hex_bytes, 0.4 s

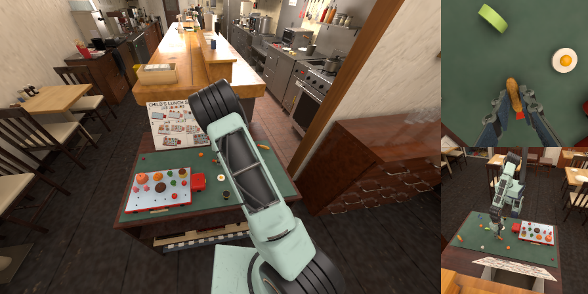R -2 667 546, 1 100 0, -29 0 -96, 20. Base. Camera 707, 0 71 70, 100 0 0

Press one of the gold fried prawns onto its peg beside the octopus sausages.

7308E15EA8117FA388FDC800800800
